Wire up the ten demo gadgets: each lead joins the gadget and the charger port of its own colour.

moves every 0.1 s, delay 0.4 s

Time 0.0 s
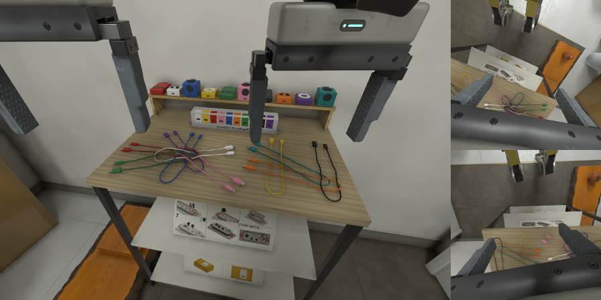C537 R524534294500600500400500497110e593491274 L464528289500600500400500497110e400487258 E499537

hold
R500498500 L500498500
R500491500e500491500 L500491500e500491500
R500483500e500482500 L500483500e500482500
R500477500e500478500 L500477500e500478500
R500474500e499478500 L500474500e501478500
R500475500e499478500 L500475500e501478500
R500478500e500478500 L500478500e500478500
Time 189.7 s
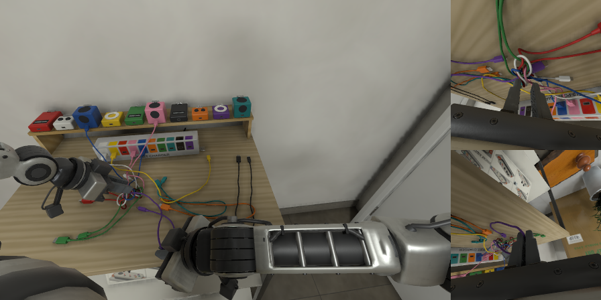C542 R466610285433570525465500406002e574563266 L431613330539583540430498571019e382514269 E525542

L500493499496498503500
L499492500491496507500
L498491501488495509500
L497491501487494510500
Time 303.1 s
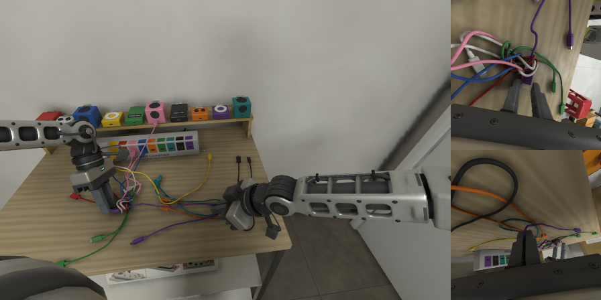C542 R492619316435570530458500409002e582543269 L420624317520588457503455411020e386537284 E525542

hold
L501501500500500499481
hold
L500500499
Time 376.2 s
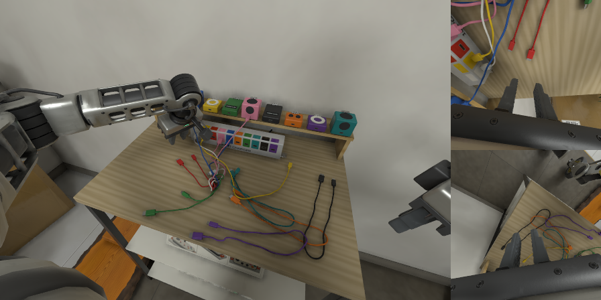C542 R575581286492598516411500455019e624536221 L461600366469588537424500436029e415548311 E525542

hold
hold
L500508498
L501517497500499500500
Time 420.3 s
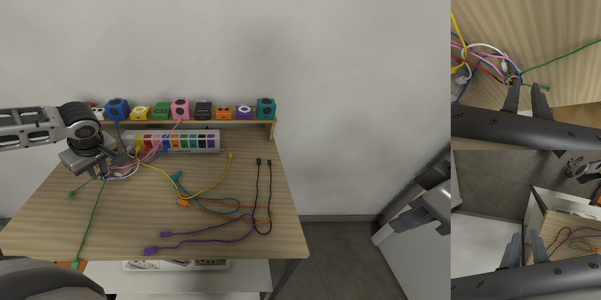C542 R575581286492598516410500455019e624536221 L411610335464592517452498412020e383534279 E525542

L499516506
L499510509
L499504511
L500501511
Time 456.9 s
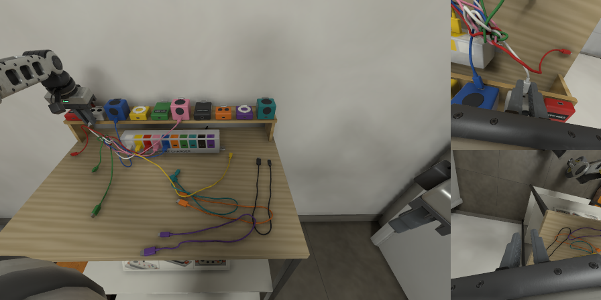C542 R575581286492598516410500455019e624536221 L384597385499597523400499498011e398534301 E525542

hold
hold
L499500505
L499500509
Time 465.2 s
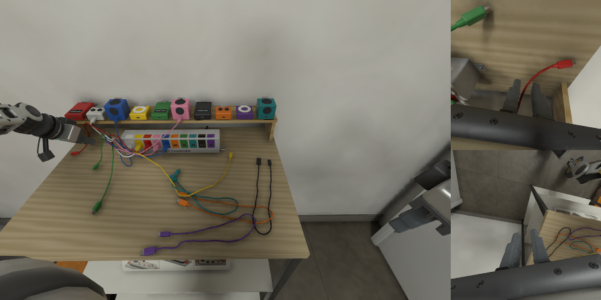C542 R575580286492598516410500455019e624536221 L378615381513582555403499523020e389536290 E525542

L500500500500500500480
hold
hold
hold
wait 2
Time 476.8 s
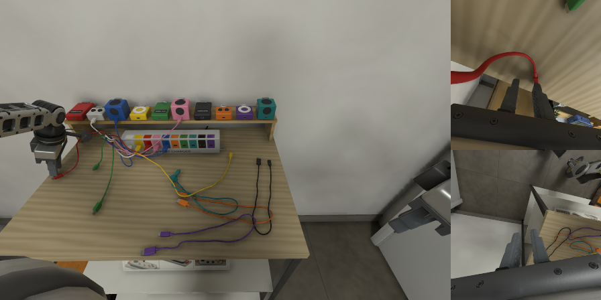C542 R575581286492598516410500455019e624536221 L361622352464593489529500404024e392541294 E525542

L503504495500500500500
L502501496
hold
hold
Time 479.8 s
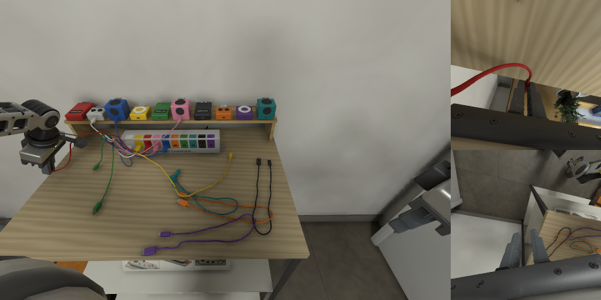C542 R575581286492598516410500455019e624536221 L362614347458591502491498400007e383532279 E525542

L501500506499536499500
L502502507499536499500
L502503507499536499500
L502504507499536499500
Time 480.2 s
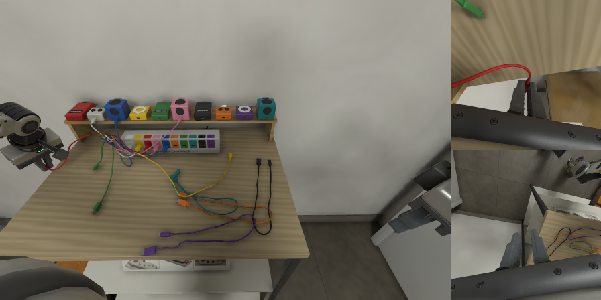C542 R575581286492598516410500455019e624536221 L362612348466591522441498419007e380529271 E525542

L502506508499536499500
L504508510499536499500
L505511510499536499500
L505514511499533500500
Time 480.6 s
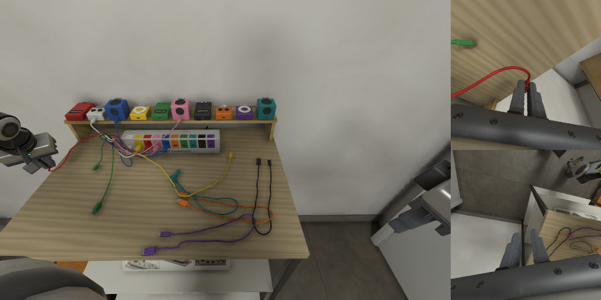C542 R575581286492598516410500455019e624536221 L363613351483592535408498461007e379528269 E525542

L505515513500528500500
L506515513500517500500
L504513511500507500500
L503511506
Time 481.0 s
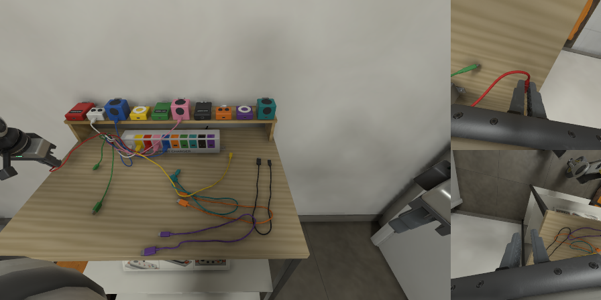C542 R575581286492598516410500455019e624536221 L364617355504593537401500512007e382532276 E525542

L502507504
L501504502
hold
hold
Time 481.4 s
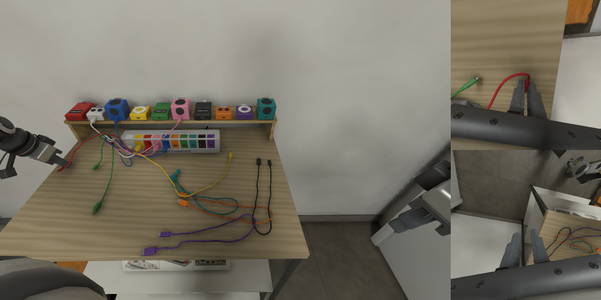C542 R575581286492598516410500455019e624536221 L366623360512593535406500533007e386536285 E525542

L500501499500500500513
hold
hold
hold
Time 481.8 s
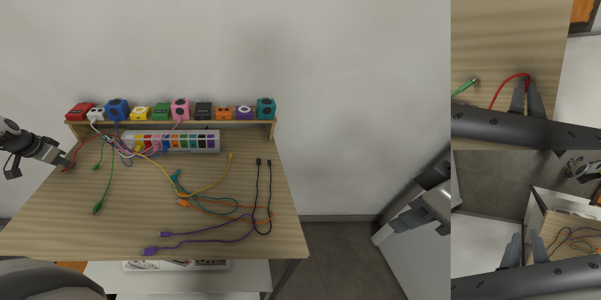C542 R575581286492598516410500455019e624536221 L367625361512593535405500533007e387537286 E525542

hold
hold
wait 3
L500498501500495500500
L501495501500489500500
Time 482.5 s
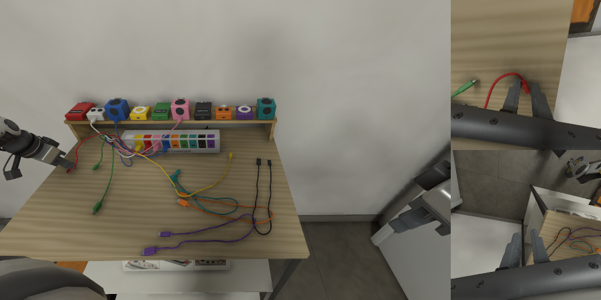C542 R575581286492598516410500455019e624536221 L367625360512593535405500533020e387537285 E525542

L501493501500482500500
L502493502500477500500
L503495502500477500500
L503496503500480500500
L502498502500485500500
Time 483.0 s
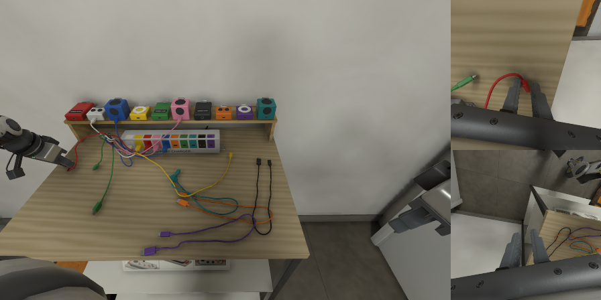C542 R575581286492598516410500455019e624536221 L367623361506593536402500518020e385535283 E525542

L502500501500490500500
hold
hold
L501500501500500500500
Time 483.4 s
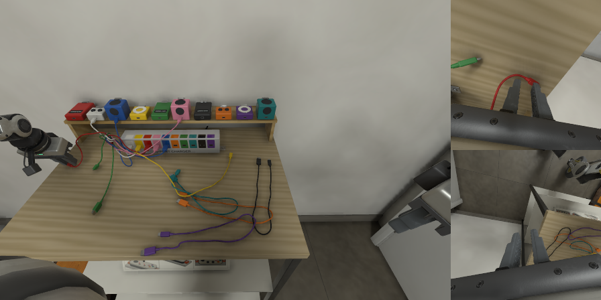C542 R575581286492598516410500455019e624536221 L368622362495593537401499489020e384534281 E525542

hold
L500500500
L499500501500498500500
L497501507500491500500
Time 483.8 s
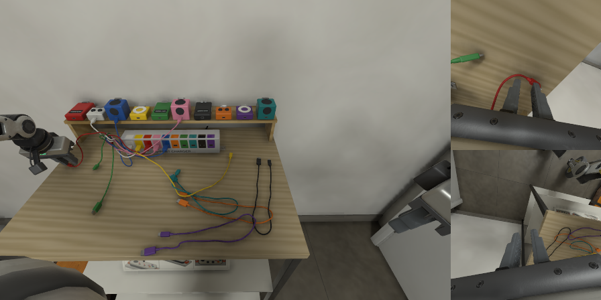C542 R575581286492598516410500455019e624536221 L368622362494593536401499485020e384534281 E525542

L495501513500484500500
L495501510500480500500
L496501505500479500500
L497502501500480501500
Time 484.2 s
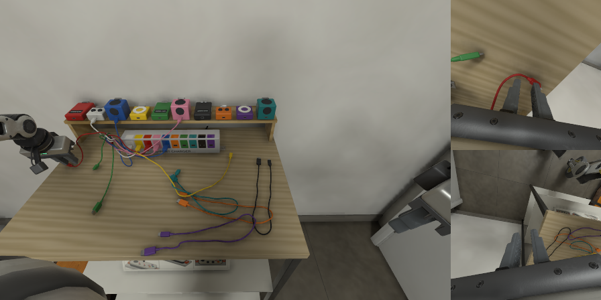C542 R575581286492598516410500455019e624536221 L368622363492593536402499479020e385535282 E525542

L497502500501482501500
L498502498501488500500
L498502495500494499500
L497503493
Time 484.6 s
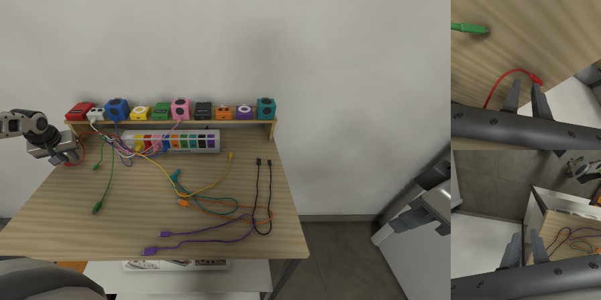C542 R575581286492598516410500455019e624536221 L366622366481593532413499451020e387536287 E525542

L497503492499500500500
L496505491
L496506492
hold
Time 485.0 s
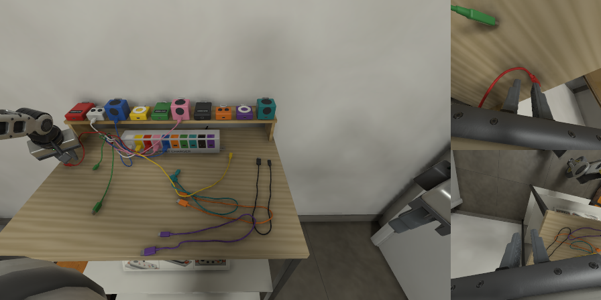C542 R575581286492598516410500455019e624536221 L365622365478593531419500441020e387536286 E525542

hold
L500502499
hold
hold
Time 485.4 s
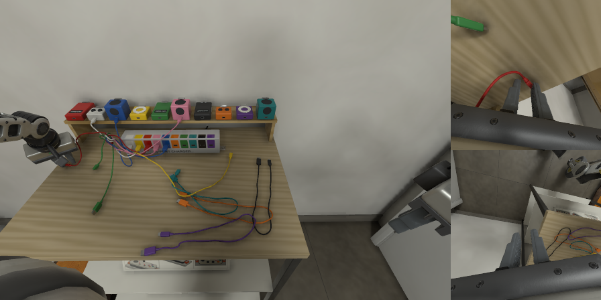C542 R575581286492598516410500455019e624536221 L364623362478593530419499441020e386535285 E525542

hold
hold
L499502498500494500500
L497502497500488500500
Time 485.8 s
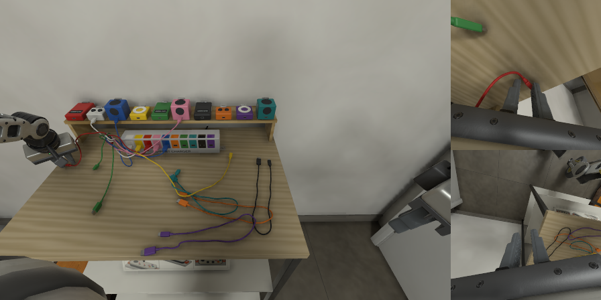C542 R575581286492598516410500455019e624536221 L364623362477593530419499441020e386535284 E525542

L497502497500486500500
L497501497500487500500
L498500498500492500500
hold
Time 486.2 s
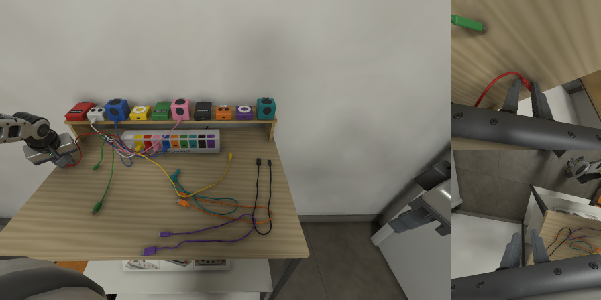C542 R575581286492598516410500455019e624536221 L364624361475593528424499435020e386536285 E525542

hold
hold
L503487495500500500509
L506475490500502500500
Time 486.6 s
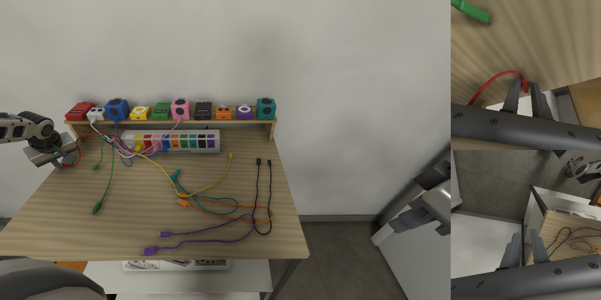C542 R575581286492598516410500455019e624536221 L363624360471593525433499426020e387536286 E525542

L509472487500512500500
L511477487500523500500
L511484489500532500500
L510489491501536500500
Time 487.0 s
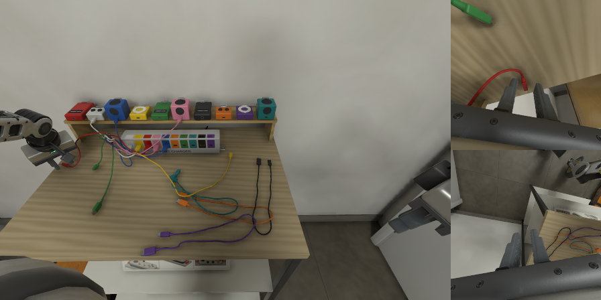C542 R575581286492598516410500455019e624536221 L364619358472593525432499426029e384534281 E525542

L510492492501537500500e493499478
L511494491500537500500
L513495490500537500500
L513494488501537500500
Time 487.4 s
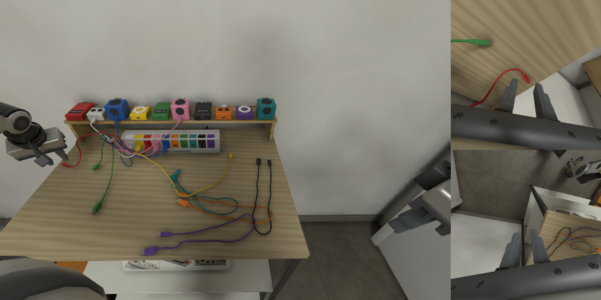C542 R575581286492598516410500455019e624536221 L369611353484592535408499461029e379530269 E525542

L514494485501538499500
L515494483500538499500
L517494482501538500500
L518493480501538500500
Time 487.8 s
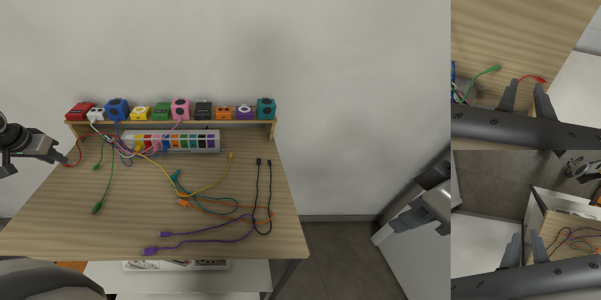C542 R575581286492598516410500455019e624536221 L374608349505592539401499515029e378530261 E525542

L519493477500537499500e500507493
L520492476500537499500
L521492474500538499500
L521491473500538499500
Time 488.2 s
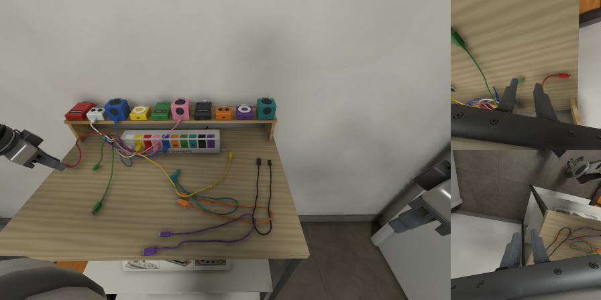C542 R575581286492598516410500455019e624536221 L381605341526591531424500565029e377532257 E525542

L522491472500537499500
L522491470500537499500
L523491467500537498500
L524491466499537498500e500501495
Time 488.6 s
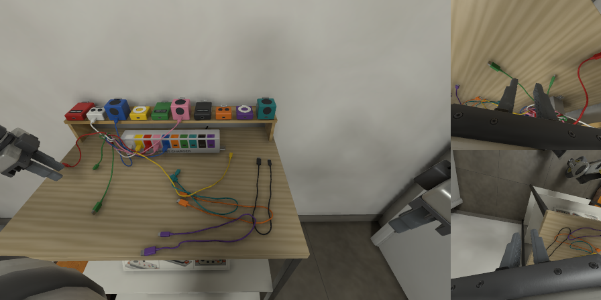C542 R575581286492598516410500455019e624536221 L390602330540591512471500596029e377533254 E525542

L524491467499537499500
L523491469499537499500
L523492470499537499500
L523493473499537499500
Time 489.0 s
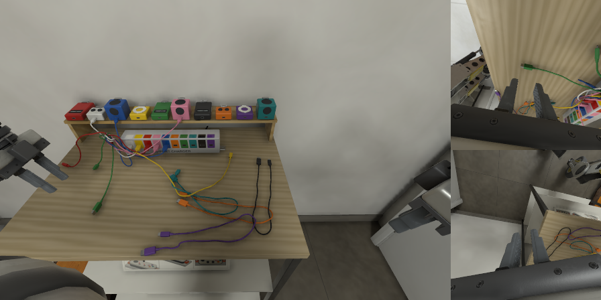C542 R575581286492598516410500455019e624536221 L400598316542590488525501597029e377533252 E525542

L523495475498536499500
L522497478498536499500e500501513
L522498480499537499500e501503517
L523498483499537499500e503501521
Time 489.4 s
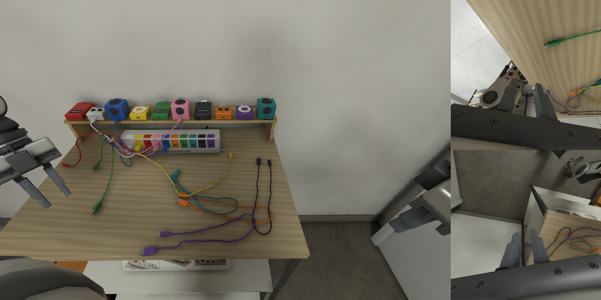C542 R575580286492598516410500455019e624536221 L410594303530589467573501568029e377531253 E525542

L523500485498536499500e504500526
L523502488498536500500e507501531
L523503492499536500500
L524505495499536500500
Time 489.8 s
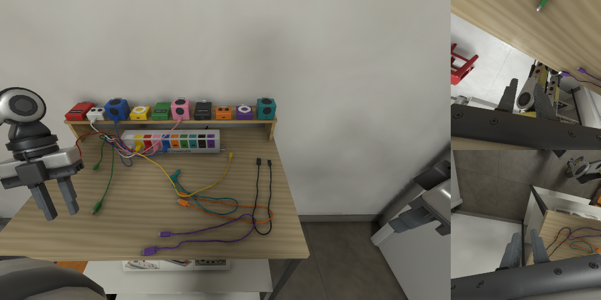C542 R575581286492598516410500455019e624536221 L420593294508589454598501519029e377532260 E525542

L526507499498537500500
L527509502498537500500
L527510504499536500500
L526512504499536500500
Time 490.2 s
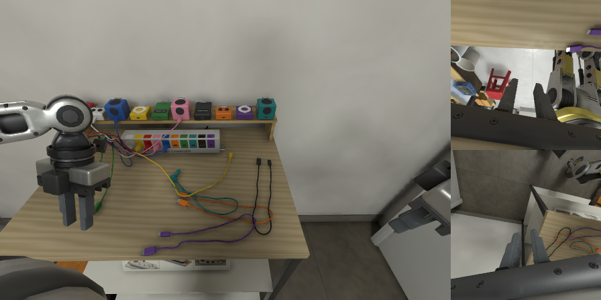C542 R575581286492598516410500455019e624536221 L430594291482588455594501465029e382532275 E525542

L525514505499536500500e538508542
L525516504499534500500e539509537
L525520501500525500500e537513530
L522525497500514500500e531515522
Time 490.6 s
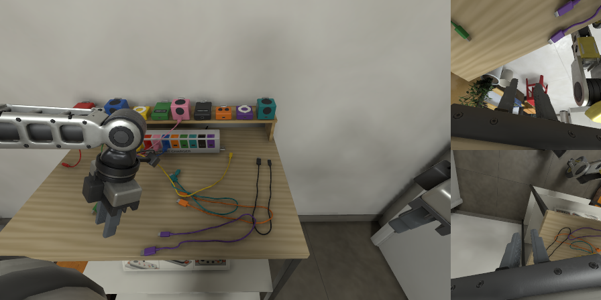C542 R575581286492598516410500455019e624536221 L442599292460586469561500421029e394536296 E525542

L515524496500505499500e521513512
L507518497500501499500e510508505
L502510498
hold
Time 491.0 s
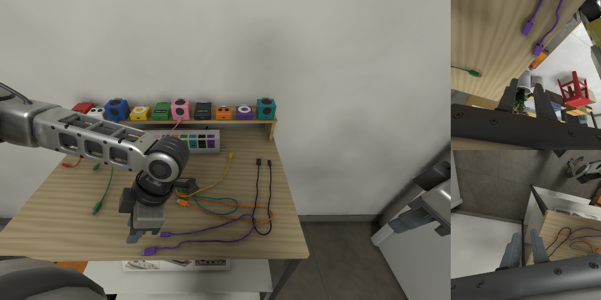C542 R575581286492598516410500455019e624536221 L452608292451586486527500404029e410541310 E525542

hold
hold
L501507500
L503515499500499500500
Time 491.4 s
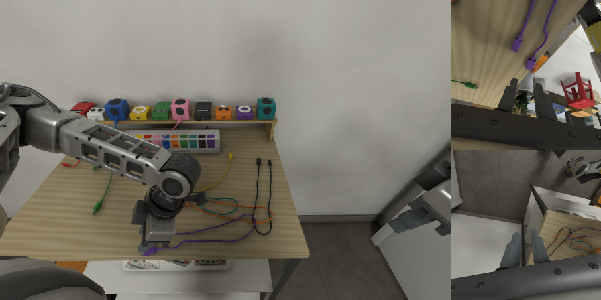C542 R575581286492598516410500455019e624536221 L454613291451586486526499403029e413544311 E525542

L502523499
L501526499500498500500
L501521500
L501513500
L500506500
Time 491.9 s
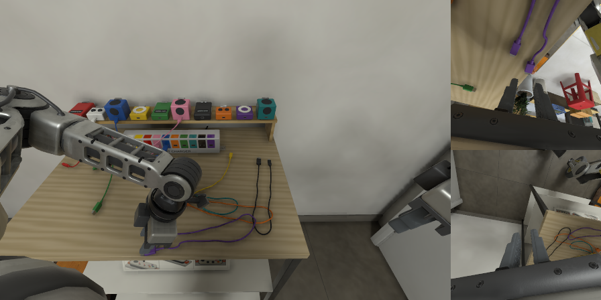C542 R575581286492598516410500455019e624536221 L455617291451586486527499404029e415546312 E525542

hold
hold
L500500500500500500471
hold
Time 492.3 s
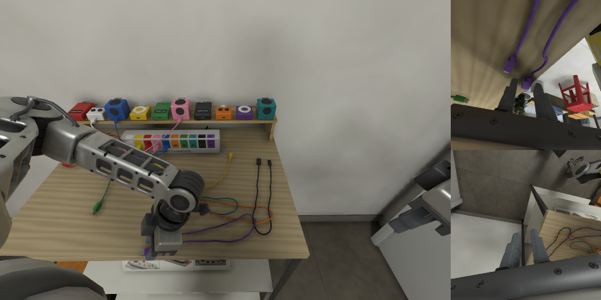C542 R575581286492598516410500455019e624536221 L455625291451586485528499404029e416549312 E525542

hold
hold
hold
hold
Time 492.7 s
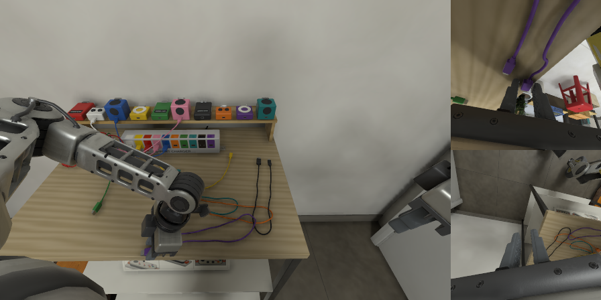C542 R575581286492598516410500455019e624536221 L455625291451586485528499404015e416549312 E525542

L501486502
L502472506
L503460512500496500500
L505455516500491500500
L506460517500480501500
L507470516500469501500
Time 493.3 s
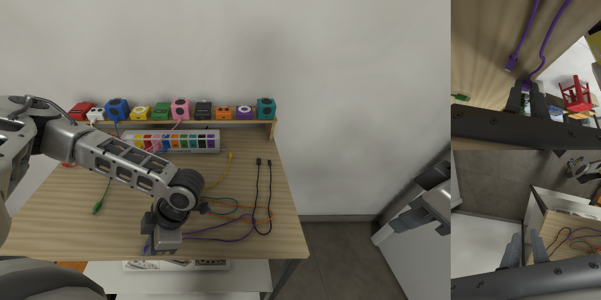C542 R575581286492598516410500455019e624536221 L455619292452586485528499404015e415547312 E525542

L507478516500464501500
L508483515500463501500e491490495
L509487514500463500500
L510490514500463500500
